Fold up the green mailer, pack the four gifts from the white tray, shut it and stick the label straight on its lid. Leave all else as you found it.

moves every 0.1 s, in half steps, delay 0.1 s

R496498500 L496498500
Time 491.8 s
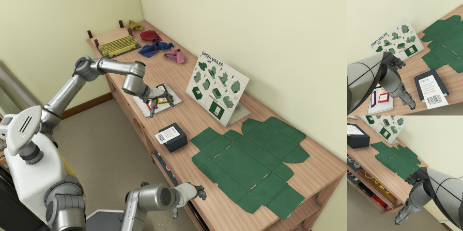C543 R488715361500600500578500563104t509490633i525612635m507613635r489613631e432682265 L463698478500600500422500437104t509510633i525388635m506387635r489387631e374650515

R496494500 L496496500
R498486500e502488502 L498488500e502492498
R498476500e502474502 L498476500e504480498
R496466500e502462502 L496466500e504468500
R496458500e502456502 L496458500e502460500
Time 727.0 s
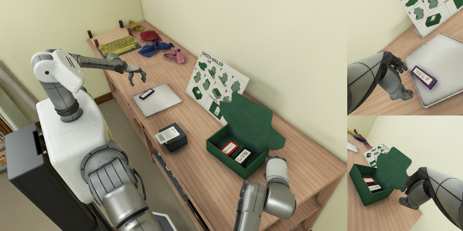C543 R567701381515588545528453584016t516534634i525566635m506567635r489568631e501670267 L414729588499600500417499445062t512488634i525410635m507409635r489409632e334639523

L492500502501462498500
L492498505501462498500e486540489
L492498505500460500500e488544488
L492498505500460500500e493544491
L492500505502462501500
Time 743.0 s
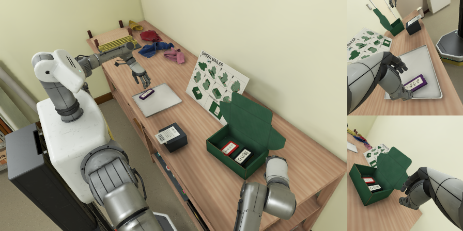C543 R567701381515588545528453584016t516534634i525566635m506567635r489568631e501670267 L420729582500600500425500566062t512488634i525410635m507409635r489409632e358658531

hold
hold
L501522494500506500500t500499500m500501500r499501500
L505546491500512500500i500501500m500502500
L507556492500514500500t500496500i500502500m500501500r500502500
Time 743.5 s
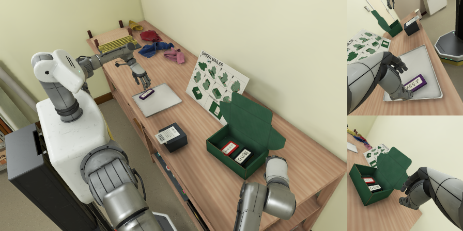C543 R567701381515588545528453584016t516534634i525566635m506567635r489568631e501670267 L420734581500600500428501569061t512488634i525410635m507410635r488409632e361661531

L506550494502512501500t500499500i500501500m500501500
L501546494502508501500
L500540496
L499536497
L498532499
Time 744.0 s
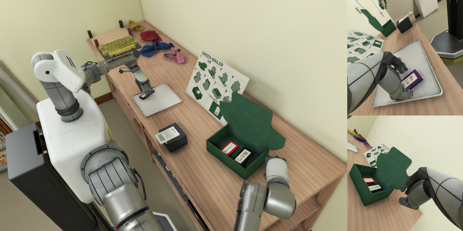C543 R567701381515588545528453584016t516534634i525566635m506567635r489568631e501670267 L421746581500600500432500574059t513486634i525412636m507411635r489411632e367668530

L499520497
hold
hold
Lt500499500i500502500m500502500r500502500
Lt501495500i500505500m500505500r500505500
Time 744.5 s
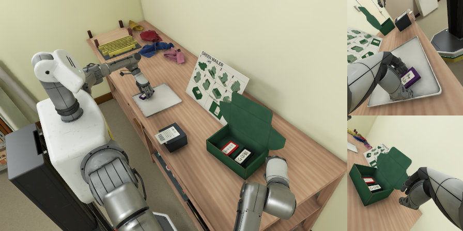C543 R567701381515588545528453584016t516534634i525566635m506567635r489568631e501670267 L421749580500600500432500574059t513486634i525412636m507411635r489411632e368670530

Lt501492500i500509500m500509500r500508500
Lt502490500i500510500m500511500r500510500
Lt502490500i500511500m500511500r500511500
Lt502490500i500511500m500511500r500511500
Lt499500500i499502500m500500499r500505500
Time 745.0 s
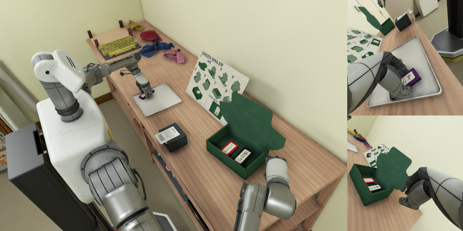C543 R567701381515588545528453584016t516534634i525566635m506567635r489568631e501670267 L421749581500600500432500574039t514478634i526423636m507424636r489425632e368670530

Lt500495499i499502499m500499499
Lt501491498i499502499m500499499
Lt501490498m500501499
Lt501490498i500506498m500504499r500502499
Lt501491499i500507499
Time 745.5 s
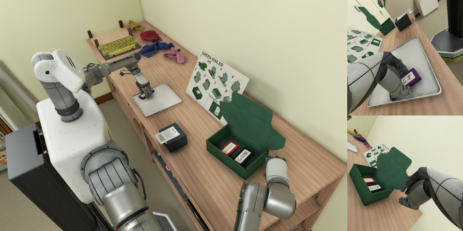C543 R567701381515588545528453584016t516534634i525566635m506567635r489568631e501670267 L421749581500600500432500574038t514478634i525423636m507423635r489425632e368670530

Lt501491499
L499494497t501491499i499506499r500501500
L501474494t501490499i499505499m500502500
L507452488
L521446473e473468507
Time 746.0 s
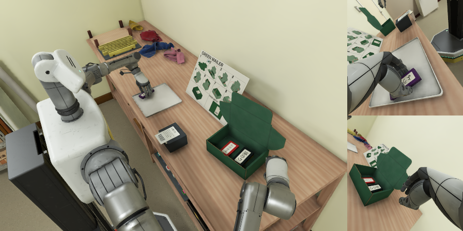C543 R567701381515588545528453584016t516534634i525566635m506567635r489568631e501670267 L422744580500600500432500574038t514478634i525423636m507424635r489425632e365668530

L538454455
R499498497 L556466438
L568474426
L574478421
L572478420
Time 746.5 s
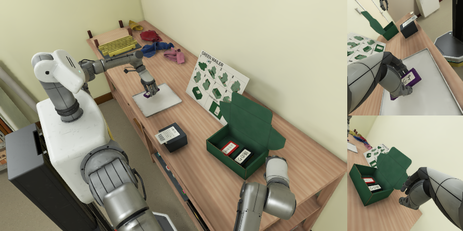C543 R567701381515588545528453584016t516534634i525566635m506567635r489568631e501670267 L437736564499600501432499574038t514478634i525423636m507424635r489425632e359663530

L572478420t501490498
L572478420499502497500e519504504
L574480421e525504506
L573480422t500491498
L574478421t500491498
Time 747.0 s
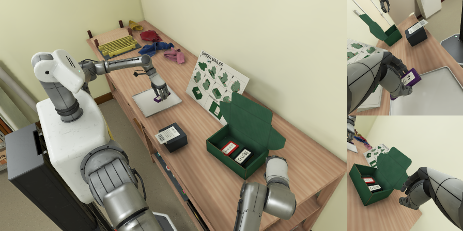C543 R567701381515588545528453584016t516534634i525566635m506567635r489568631e501670267 L456731544500600501433499574038t514478634i525423636m507424635r489425632e363664531

L574476421t500491498
L572478420t500490498
L572480420t500490498
L571480421t500490499
L571480421t500491499
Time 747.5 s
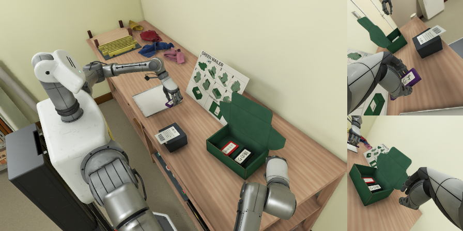C543 R567701381515588545528453584016t516534634i525566635m506567635r489568631e501670267 L475726523500600501433499574038t514478634i525423636m507424635r489425632e375669531

L570484418498502499500t500491499
L568488417t500490498
L568490417t500490498
L567490416t500490498
L568490415t500491498
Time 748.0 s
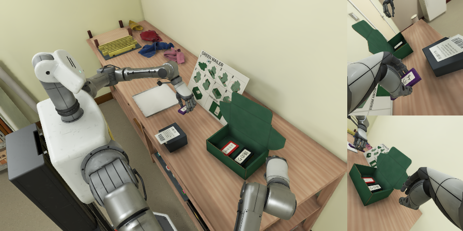C543 R567701381515588545528453584016t516534634i525566635m506567635r489568631e501670267 L494723502499600500434500575038t514478634i525423636m507424635r489425632e393676529

L568490415t500491499
L567490416t500491499
L567492416t500490499i500505499
L567492416501502498500t500490498
L565492415t500490498
